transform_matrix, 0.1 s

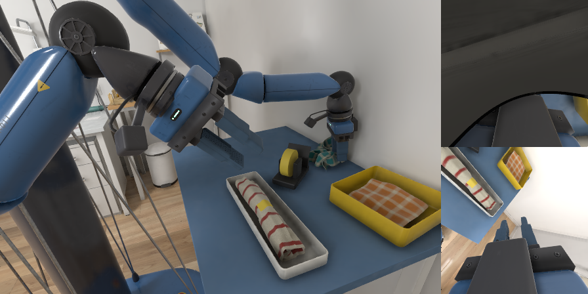R 426 -19 257, 66 29 -70, 72 4 69, 29. L 617 433 38, 12 10 -99, 18 -98 -7, 44. Base. Camera 500 -292 397, -34 84 -42, 94 33 -10
right matrix: -0.226 0.719 0.657 0.426 0.956 0.036 0.290 -0.019 0.185 0.694 -0.696 0.257; gripper: 0.029
left matrix: 0.976 0.181 0.122 0.617 0.170 -0.981 0.097 0.433 0.137 -0.074 -0.988 0.038; gripper: 0.044
base: 0.000 0.000 0.000

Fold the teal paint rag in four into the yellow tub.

left matrix: 0.971 0.207 0.118 0.614 0.197 -0.976 0.094 0.438 0.134 -0.068 -0.989 0.039
